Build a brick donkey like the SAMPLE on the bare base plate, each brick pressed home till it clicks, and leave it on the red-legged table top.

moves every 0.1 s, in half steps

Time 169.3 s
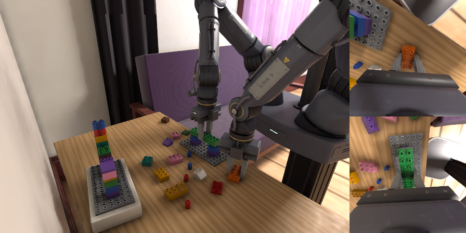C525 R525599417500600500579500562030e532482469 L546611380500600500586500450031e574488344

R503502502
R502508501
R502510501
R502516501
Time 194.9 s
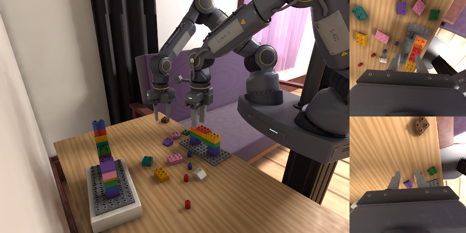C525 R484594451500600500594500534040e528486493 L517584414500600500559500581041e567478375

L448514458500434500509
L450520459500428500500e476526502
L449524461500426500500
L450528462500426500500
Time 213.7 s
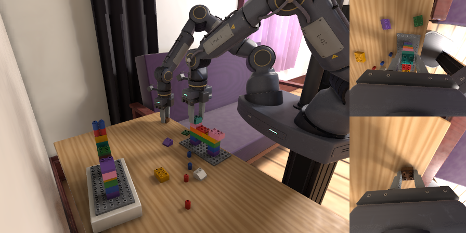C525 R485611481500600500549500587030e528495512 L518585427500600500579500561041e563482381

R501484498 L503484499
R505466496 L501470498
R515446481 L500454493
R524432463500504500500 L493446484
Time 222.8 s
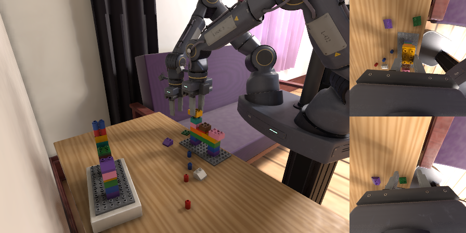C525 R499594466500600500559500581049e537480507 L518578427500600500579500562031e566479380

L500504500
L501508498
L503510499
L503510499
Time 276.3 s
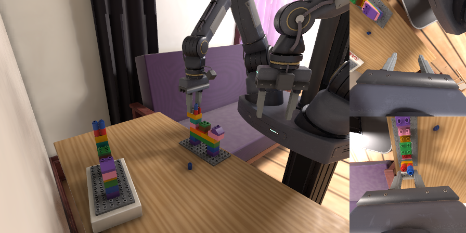C525 R516576430500600500421500438030e554464473 L563557372500600500597500476060e629460356

hold
hold
hold
hold
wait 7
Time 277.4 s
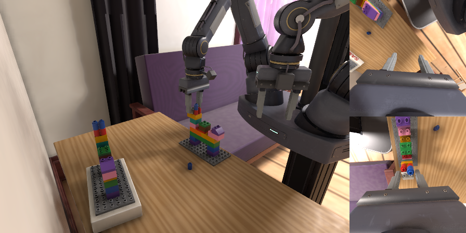C525 R516576430500600500421500438040e554464472 L563557372500600500597500476060e629460356

R502492501
R502480501
R502460501
R501440498500496500500
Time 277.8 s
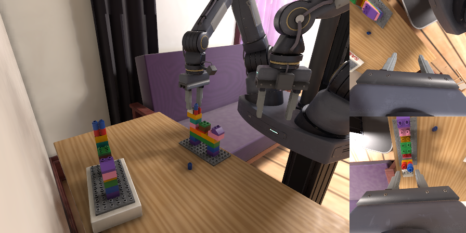C525 R516571430500600500422500438040e556463474 L562557372500600500597500476060e629460356

R499430486500492500500
R498436467500490500500
R494458443500486500500
R489484422500482500500
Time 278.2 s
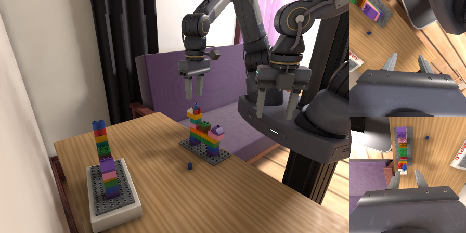C525 R514560421500600500427500431040e558462475 L563557372500600500597500476060e629460356

R490510406500478500492
R488530396500476500500
R488552401499474502500
R489574411499472502500
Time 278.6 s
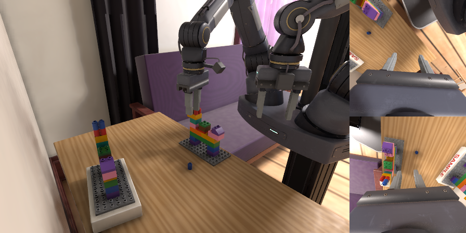C525 R512567400500600500441500420032e551469459 L562557372500600500597500476060e629460356

R493592431499472502500
R494608450499472502500
R495608469499476502500
R497602485497480501500
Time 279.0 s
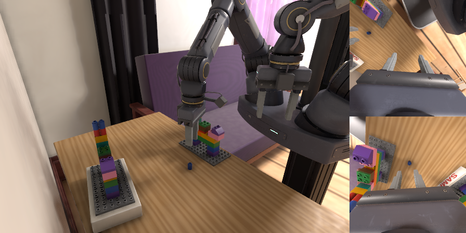C525 R511589390500600501456501410032e544482445 L563557372500600500597500476060e629460356

R499582495497486501500
R502562501500490500500
R502540501
R501522503
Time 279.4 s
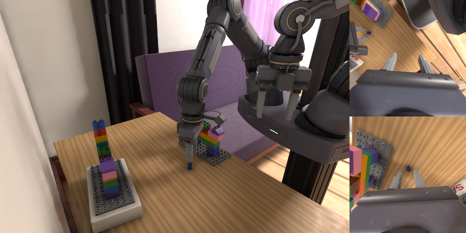C525 R511601390500600501462501408032e540489440 L563557372500600500597500476060e629460356

R501510503497500501500
hold
hold
hold
R500508500
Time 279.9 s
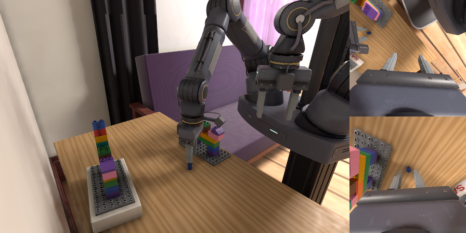C525 R511602390500600500462499408032e539490440 L563557372500600500597500476060e629460356

R499518497
R501532498
R500538500e485528489
R501532503e486524492
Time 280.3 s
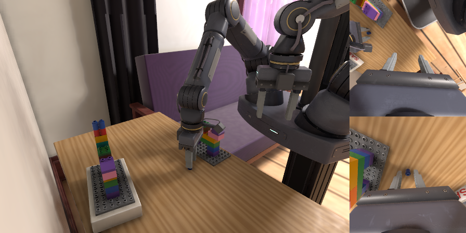C525 R510608389500600500462500408032e538494438 L563557372500600500597500476060e629460356

R501518503500500500467e491516495
R502508501
R500504500
hold
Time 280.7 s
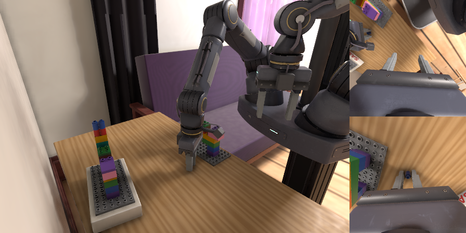C525 R510611389500600500462500408015e537496437 L563557372500600500597500476060e629460356

hold
hold
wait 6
R501486503
R502468504500498500500
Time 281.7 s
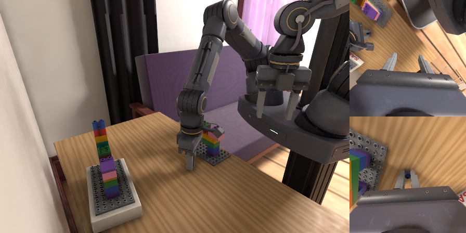C525 R510609389500600500462500407014e537495437 L562557372500600500597500476060e629460356

R503442502500490500500
R507424504500482500500
R515402511500474500500
R524390518500464500500
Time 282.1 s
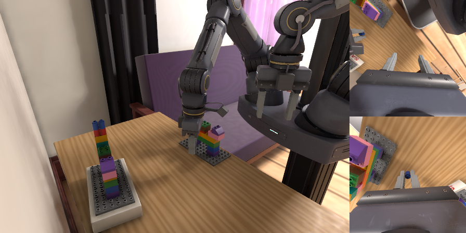C525 R512592390500600499476499403014e540486444 L563557372500600500597500476060e629460356

R539390529502456501500
R552396542502452501500
R563410555501450498500
R564416569501446498500
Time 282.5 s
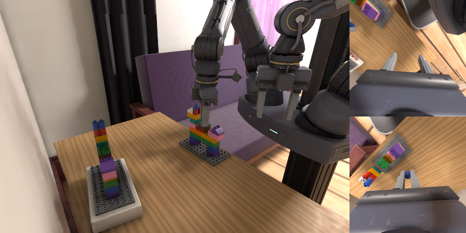C525 R523572399499600500511500401014e548472458 L563557372500600500597500476060e629460356

R547418583501444498500
R524420590501448498500
R498430591501454498500
R483444585500460500500
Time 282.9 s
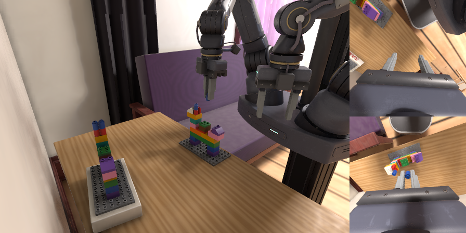C525 R526557417500600500545500411014e555463478 L563557372500600500597500476060e629460356

R480472571502470501500
R484502555503478499500
R487536539501482498500
R491558523500484500500
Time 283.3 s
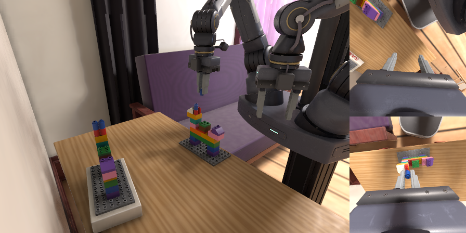C525 R523559428500600500559500419014e557462487 L563557372500600500597500476060e629460356

R497562512
R500548504499494502500
R502530501
R502514501500500500500
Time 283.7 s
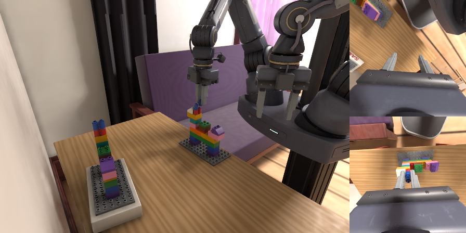C525 R522568428500600500562500422014e553464485 L562557372500600500597500476060e629460356

R502504501
hold
hold
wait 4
R495500497
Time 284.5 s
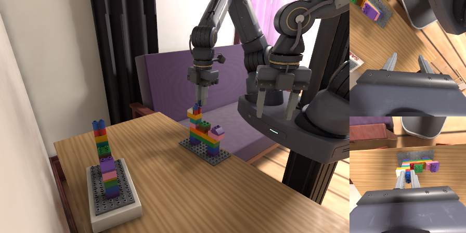C525 R522569428500600500562500421014e553464484 L563557372500600500597500476060e629460356

R492502493
R494502494
R498504499
R502504501
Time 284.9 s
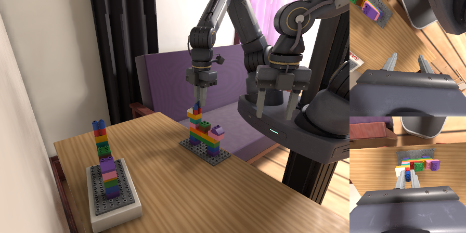C525 R521569427500600500562500421014e552465483 L563557372500600500597500476060e629460356

R502506501
R502506501
R502508501e490506501
R502510501
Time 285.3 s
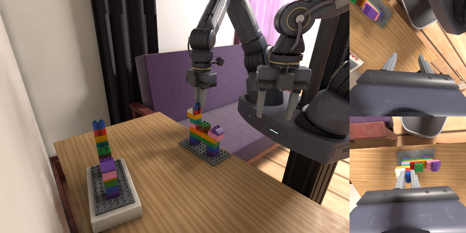C525 R521571427500600500562500421014e551465483 L563557372500600500597500476060e629460356

R502512501
hold
R502510501
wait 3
R502506501500500500510
R502502501500500500506
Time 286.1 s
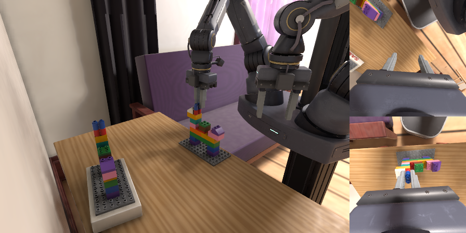C525 R521571427500600500562500421014e550466483 L563557372500600500597500476060e629460356

R502500501
hold
hold
hold
hold
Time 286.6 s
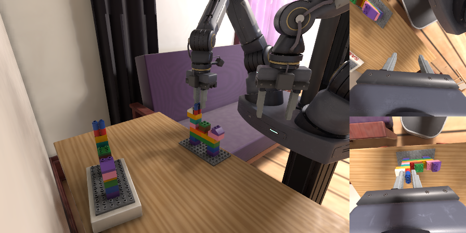C525 R521571427500600500562500422020e550466483 L563557372500600500597500476060e629460356

R502496501
R502486501
R503470502
R506446506
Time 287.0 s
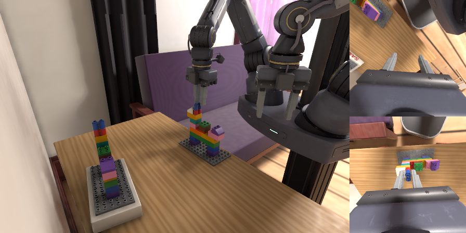C525 R521567427500600500562500421020e551465484 L562557372500600500597500476060e629460356

R511426509500500500540
R522404515500500500540
R529396521500500500540
R531404522500500500540
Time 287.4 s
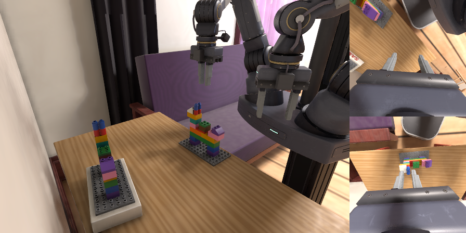C525 R525548431499600500562500422025e562460492 L563557372500600500597500476060e629460356

R526418519500500500540
R520440514500500500537
R515462511
R509480505
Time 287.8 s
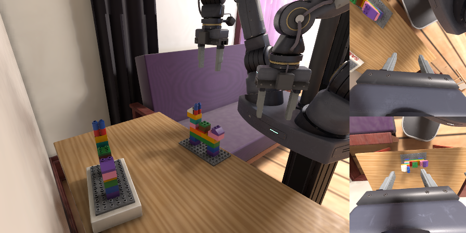C525 R529536433499600500562500421069e569458498 L562557372500600500597500476060e629460356

R503492502
hold
hold
hold
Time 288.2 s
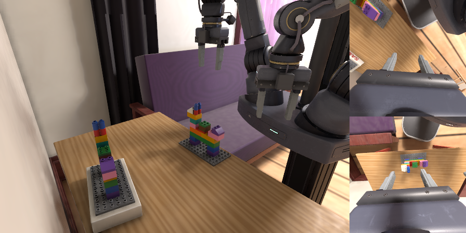C525 R529536433500600500562500421070e569458498 L562557372500600500597500476060e629460356

hold
hold
hold
hold
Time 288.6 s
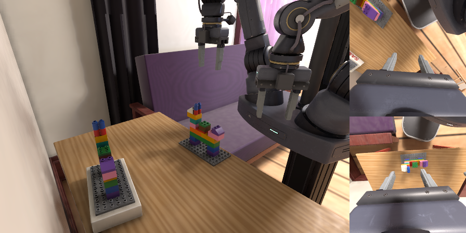C525 R529536433500600500562500421070e569458498 L563557372500600500597500476060e629460356

hold
hold
hold
hold
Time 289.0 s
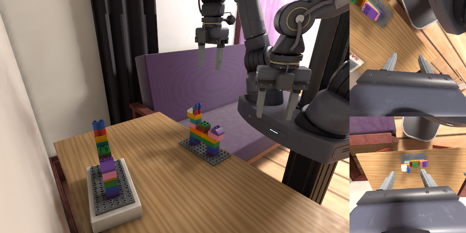C525 R529536433500600500562500421070e569458498 L563557372500600500597500476060e629460356

done
